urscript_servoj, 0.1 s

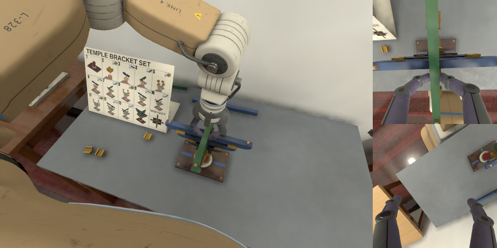R joints 135 39 -114 111 -84 34 95, 353 -295 422, 0 0 -100, 49 87 0, 126, tips 0 -74 146, 0 74 147. L joints 104 1 -114 94 -67 11 -84, 372 84 238, 3 3 -100, 7 -100 -3, 11, tips 0 14 145, 0 -13 146. Torso joints 603. Base. Head 23 54. Camera 84 26 702, 53 23 -82, 39 -92 0
servoj([2.3550, 0.6775, -1.9864, 1.9308, -1.4736, 0.5857, 1.6661]) # right
rq_move(0) # right
set_thumb([0.000, -0.074, 0.146]) # right
set_index([0.000, 0.074, 0.147]) # right
servoj([1.8235, 0.0173, -1.9866, 1.6345, -1.1768, 0.1901, -1.4703]) # left
rq_move(233) # left
set_thumb([0.000, 0.014, 0.145]) # left
set_index([0.000, -0.013, 0.146]) # left
set_torso([0.603])
set_base([0.000, 0.000, 0.0000])
set_head([0.3984, 0.9509])

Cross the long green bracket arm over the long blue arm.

servoj([1.8118, 0.0162, -1.9931, 1.6327, -1.1707, 0.1782, -1.4702]) # left
rq_move(255) # left
set_thumb([0.000, -0.013, 0.129]) # left
set_index([0.000, 0.027, 0.119]) # left
set_base([0.000, 0.000, 0.0002])
